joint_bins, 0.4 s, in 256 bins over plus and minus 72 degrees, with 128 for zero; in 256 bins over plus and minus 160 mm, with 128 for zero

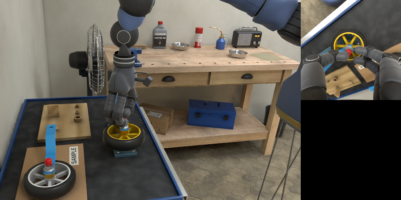R joints 117 28 -118 106 -70 18 113, 744 -127 106, 0 -1 -100, 62 79 -1, 12, tips 0 -16 151, 15 18 160, -15 18 160. Torso joints 734. Camera 910 667 531, -27 -87 -40, -96 28 5

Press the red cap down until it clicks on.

131 128 128 128 127 131 128 42 128 125 131 128 128 128 128 128 128 128
